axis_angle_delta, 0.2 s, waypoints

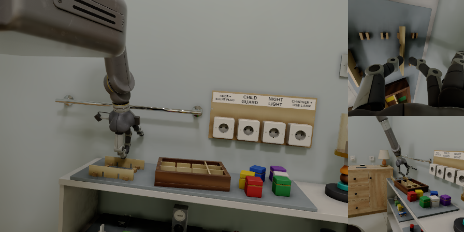R 669 266 79, 35 10 -93, 90 26 36, 12, tips 0 -19 176, 30 122 159, 0 17 178, -30 123 159. Camera -190 -338 323, 90 43 -9, 43 -90 7

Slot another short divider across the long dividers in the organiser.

position: 0.0 0.0 -0.2; gripper: 1.2; thumb: 0.0 0.0 0.0; index: 0.0 0.3 -0.3; middle: 0.0 0.0 0.0; ring: 0.0 0.2 -0.2
